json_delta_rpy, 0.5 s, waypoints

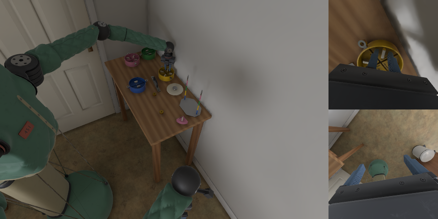R 761 -307 326, 0 0 -100, 0 -100 0, 110. L 803 800 47, 0 1 -100, 93 -36 0, 26. Base. Camera 672 -508 1129, 5 63 -78, 100 -6 2

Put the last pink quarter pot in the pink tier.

{"right": {"position": {"x": -0.1, "y": 0.2, "z": 0.2}, "rotation": {"roll": -0.2, "pitch": 0.0, "yaw": 0.0}}, "left": {"position": {"x": -4.2, "y": -68.3, "z": 30.5}, "rotation": {"roll": -0.6, "pitch": 0.1, "yaw": 0.0}}}
